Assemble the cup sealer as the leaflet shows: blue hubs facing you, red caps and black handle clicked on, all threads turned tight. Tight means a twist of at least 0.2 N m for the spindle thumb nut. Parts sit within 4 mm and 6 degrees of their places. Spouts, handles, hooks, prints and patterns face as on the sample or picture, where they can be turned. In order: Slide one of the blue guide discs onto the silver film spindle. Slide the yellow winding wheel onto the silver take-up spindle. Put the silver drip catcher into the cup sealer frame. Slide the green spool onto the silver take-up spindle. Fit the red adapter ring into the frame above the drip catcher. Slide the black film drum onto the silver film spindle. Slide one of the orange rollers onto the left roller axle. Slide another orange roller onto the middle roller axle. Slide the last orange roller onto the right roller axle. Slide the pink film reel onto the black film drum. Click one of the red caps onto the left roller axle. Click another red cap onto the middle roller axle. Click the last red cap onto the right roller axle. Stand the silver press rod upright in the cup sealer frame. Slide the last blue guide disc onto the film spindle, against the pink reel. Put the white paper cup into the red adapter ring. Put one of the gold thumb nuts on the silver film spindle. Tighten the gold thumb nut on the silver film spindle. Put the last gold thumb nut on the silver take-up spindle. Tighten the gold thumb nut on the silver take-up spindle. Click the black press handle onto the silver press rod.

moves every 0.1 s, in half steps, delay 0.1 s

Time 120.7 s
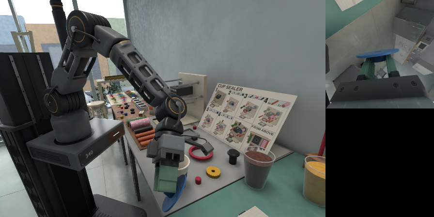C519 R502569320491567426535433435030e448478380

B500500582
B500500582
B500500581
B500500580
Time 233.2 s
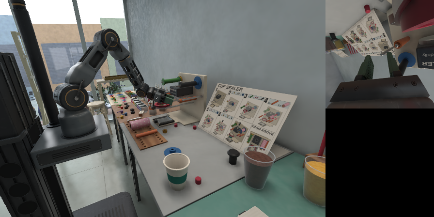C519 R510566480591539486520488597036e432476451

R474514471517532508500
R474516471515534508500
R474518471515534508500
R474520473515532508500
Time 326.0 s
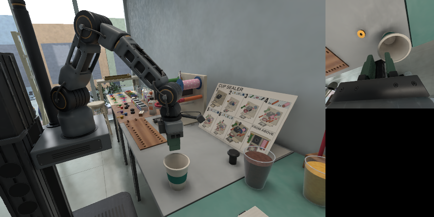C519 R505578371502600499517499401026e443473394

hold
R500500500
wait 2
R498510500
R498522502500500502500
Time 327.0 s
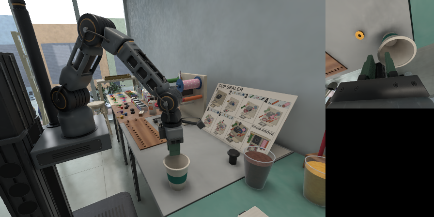C519 R505586371501600499517499401026e447477393

R500508500
hold
R500500500
R500500500500500500497
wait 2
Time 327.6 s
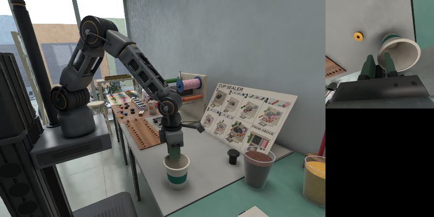C519 R505588371501600499517499401026e448477393

hold
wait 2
R500500500500500500497
hold
R500500500500500500497
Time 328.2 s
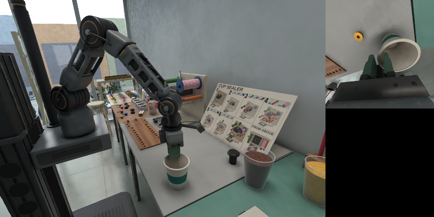C519 R505588371501600499517499401020e448477393

hold
R500500500500500500497
hold
R500500500500500500497
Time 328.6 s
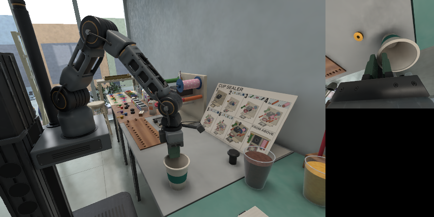C519 R505588371501600499517499401014e448477393

hold
R500500500500500500497
hold
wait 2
R500488500
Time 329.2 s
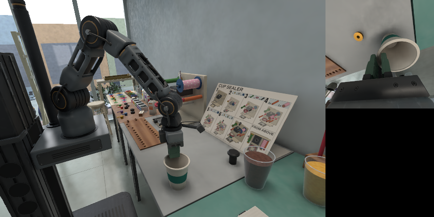C519 R505588371501600499517499401012e448477393

R500474502
R502462512500498500500
R502456528500496502500
R501456556503492506500
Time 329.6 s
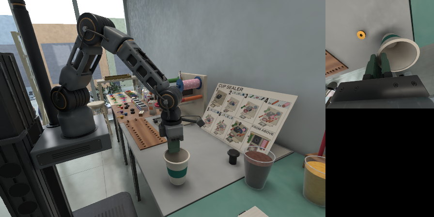C519 R505580374501600499519499402012e444474395

R499462585503488510500
R497468599504484512500
R493474602504484512500
R491476602502484512500
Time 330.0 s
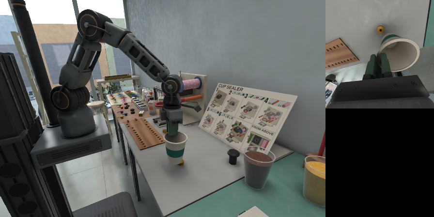C519 R505573395493600501529503404012e442470405

R489476604502484512500
R487476604502484512500
R487476603499482510500
R487474603499482508500
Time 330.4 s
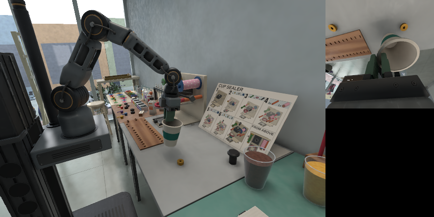C519 R502567418485599499540505409012e440468414

R487474601499482508500
R487472601497482506500
R489470600497482504500
R489466600496484502500
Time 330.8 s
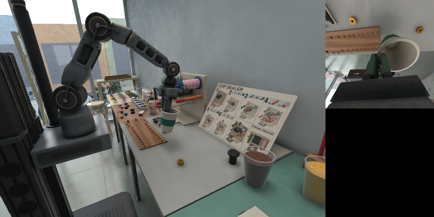C519 R499561440481598494552505415012e438468423

R489464598496484501500
R490464596498484498500
R490464596498484496500
R490464596499484494500
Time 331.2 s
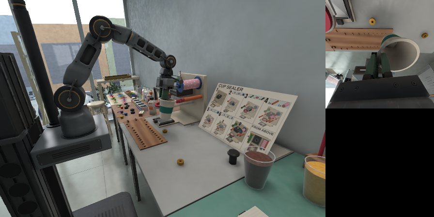C519 R496553462483598489562502422012e436469432

R489466598501484492500
R485468599503484490500
R483472601505484489500
R481478603507484491500
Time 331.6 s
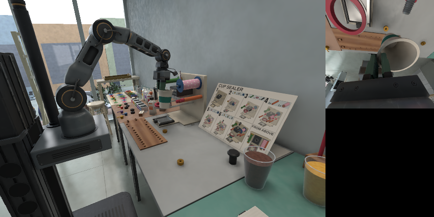C519 R493546484492599488572498430012e433470440

R479486602511484491500
R478494594513484492500
R477502586511486493500
R481514569509488495500
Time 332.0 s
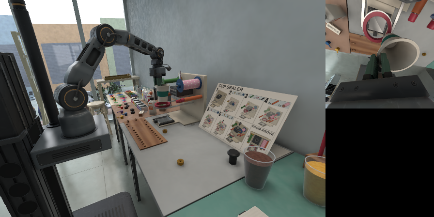C519 R488544505499600495579498439012e431473448

R486520548510492497500
R493520525506496497500
R497514510
R499510504
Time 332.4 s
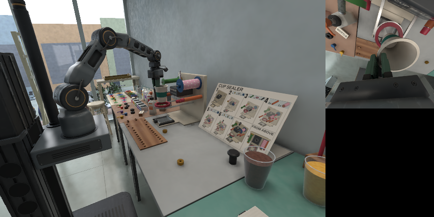C519 R486548512501600499582499442012e431475451

hold
hold
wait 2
R500508498
R500516498
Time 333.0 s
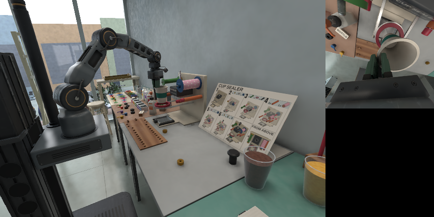C519 R485549512501600499582499442012e431475451

R500528500500498498500
R500540500
R500556500
R500566500
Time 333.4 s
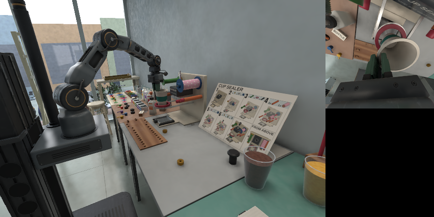C519 R485558512502600499582498443012e433477453

R500570500
R500564500
R500552500
R500540500
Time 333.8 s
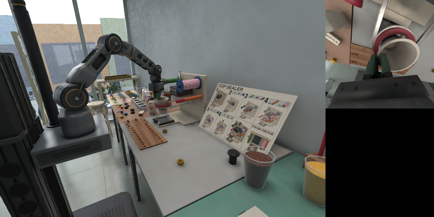C519 R485572513502600499582498443012e435482456

R500526500
R500516500
R500506498
hold
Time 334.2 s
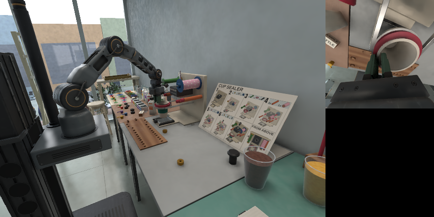C519 R485576512502600499582498443012e436483457

hold
hold
R500500500500500500507
hold
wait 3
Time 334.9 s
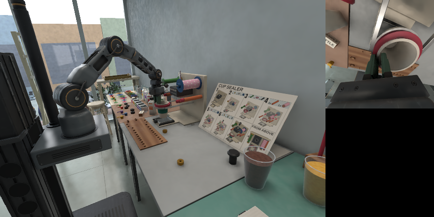C519 R485576512502600499582498443019e436483457

hold
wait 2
R500488500
R500474500
R500460498
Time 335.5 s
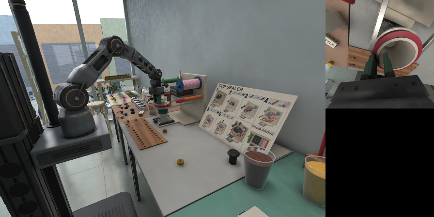C519 R485574512502600499582498443019e436482456

R501456492500496500523
R502462471500484500500
R504476449498472500500
R506494437498464500500
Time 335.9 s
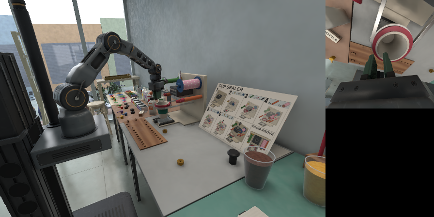C519 R486566508502600499587498450019e433477451

R507508432500462500500
R513518428500464500500
R518526423502464502500
R518540423502462502500
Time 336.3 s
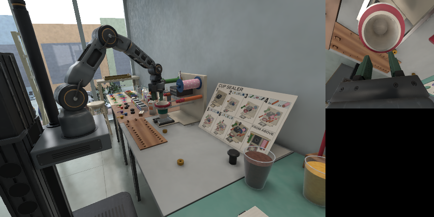C519 R488568493502600500597498476042e434473444

R515550426502462502500
R508558434500464502500
R505562445498462502500
R508560455498462502500
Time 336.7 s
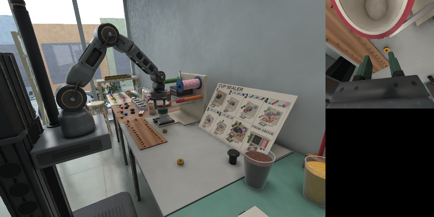C519 R491580477500600501600500505042e439474440

R513556458498464500500
R515554464500466498500
R516554470500468498500
R513552478500474498500
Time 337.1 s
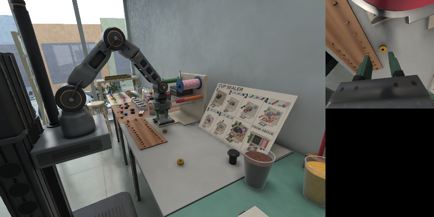C519 R494593469499600500595501532042e446480440

R510546485500482498500
R505534491
R503522496500498500500
R502510500
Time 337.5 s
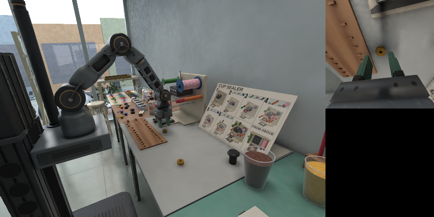C519 R496602466500600500591500542042e451484441

hold
hold
hold
hold
R500510502
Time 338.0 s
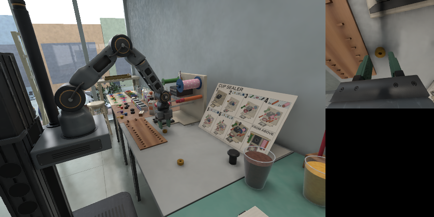C519 R496603466500600500591500542042e451485441

R501522504
R501532504
R500536502
R500530502500500498500
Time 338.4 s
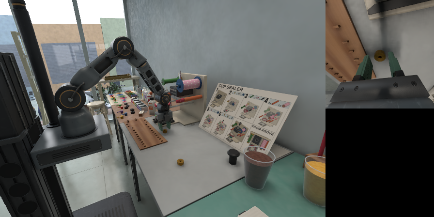C519 R496608466500600500591500542042e453489443

R500520500
hold
R500502500
R500500500500500500477
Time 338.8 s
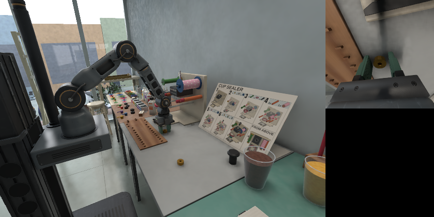C519 R496612466500600500591500542042e454491443

hold
hold
hold
hold
hold
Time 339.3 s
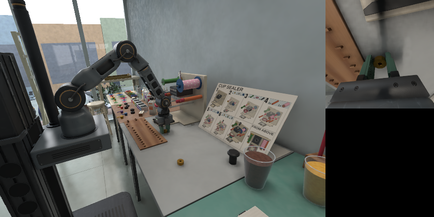C519 R496612466500600500591500542029e454491443

hold
hold
R500488500
R500474500500498500500
R502462500501496496500
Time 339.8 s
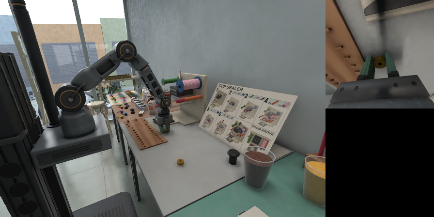C519 R496610466501600500590500543029e453489443

R504458501505494491500
R510466501508488485500
R514476500511482476500
R516484502511478472500
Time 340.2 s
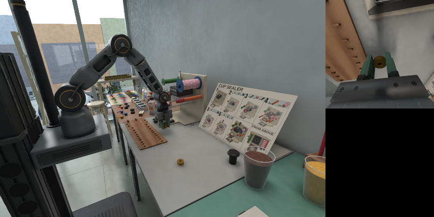C519 R498602467509599505587489549029e449482440

R514486502510478470500
R514488502508480471500
R516486500508480471500
R514482500506480471500
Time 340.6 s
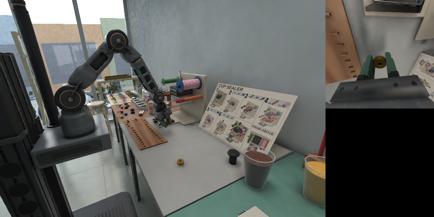C519 R501599467529594515573468561029e447479438

R514478500506482469500
R512476502504482467500
R512474502502482467500
R510472503502482467500
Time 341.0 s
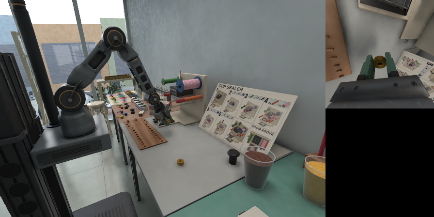C519 R504594468548584525553450568029e444477437

R509470505502482467500
R509466507500484468500
R507462507500486468500
R505460507498486466500
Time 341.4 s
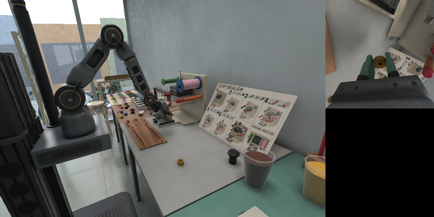C519 R506587469564570532530439573029e442474436

R505458507497488464500
R505456509495490464500
R504452512495490464500
R504448516493490465500
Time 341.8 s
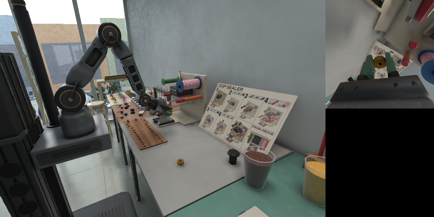C519 R507579471575554537509436576029e440473436

R504446516493492465500
R504442518493494465500
R505440522493494465500
R505436524493494465500
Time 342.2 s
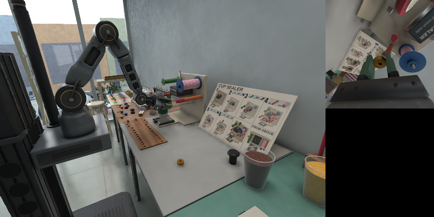C519 R508565475586532540484441579029e436471437

R505434524493494465500
R505436524494496467500
R507440523494498469500
R513450523495498474500
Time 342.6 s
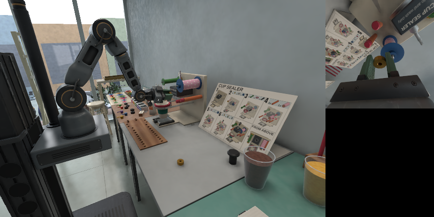C519 R509551480590510542468452581029e433469438

R519462522497498480500
R518478516
R513490510499500496500
R506496503500500498500
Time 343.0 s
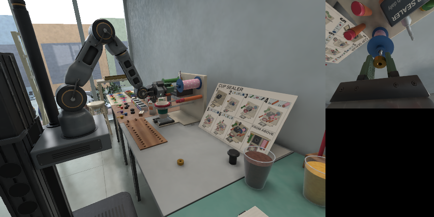C519 R512544484590500543461457582029e433469438

R502500502
hold
R500500500
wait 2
R500500500481500490500
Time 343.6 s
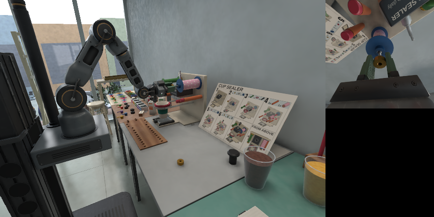C519 R513544485590500543461458582029e434470438

R500500500466500484500
R500500500476500489500
hold
hold
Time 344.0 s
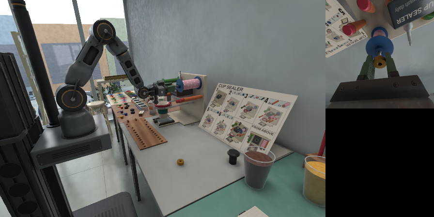C519 R513544485590500543458475587029e434470438

R506498503
R513498504
R517500506
R517500506
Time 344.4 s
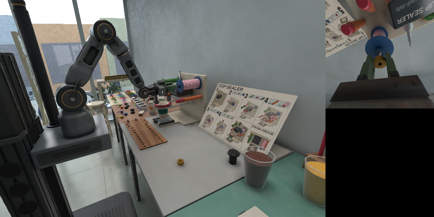C519 R515544485590500543458475587029e435470439

R515500506
R515500506
R513500506
R511500505
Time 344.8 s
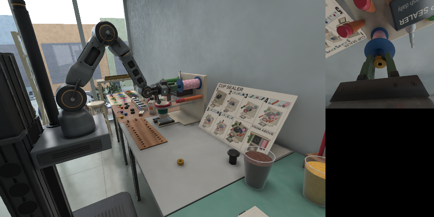C519 R518544487590500543458475587029e436472439

hold
hold
R506498503539500517500
R506498503579500536500
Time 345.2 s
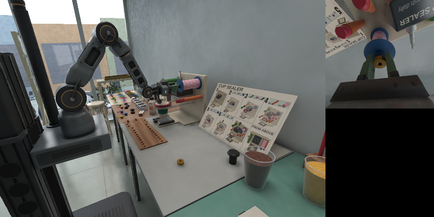C519 R518544487590500543459471586029e436472439

R506498503594500542500
R506498503596500544500
R506498503596500544500
R506500501594500544500
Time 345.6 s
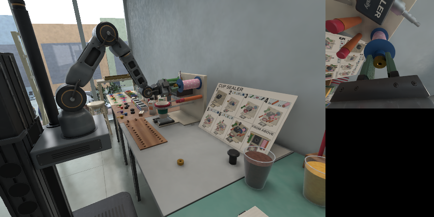C519 R518544487590499543479413543029e436472440

R506500501596500544500
R506500501596500544500
R506500501596500544500
R506500501594500544500
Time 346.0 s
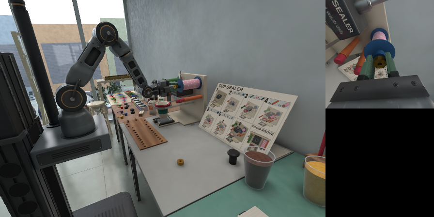C519 R518544487590499543511404474029e436472440

R506500501596500544500
R506500501596500544500
R506500501594500544500
R506500501594500544500
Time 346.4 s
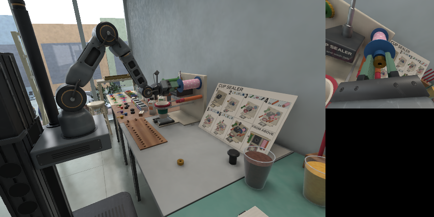C519 R518543487591499542537453420029e436472440

R506500501596498544500
R506500501596498544500
R506500501596500544500
R506500501596500544500
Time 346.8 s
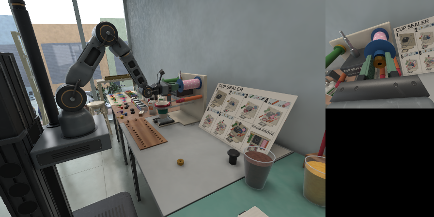C519 R518543487591499542541530414029e436472439

R506500501596500544500
R506500503596500544500
R504500503596500542500
R504500503596500544500
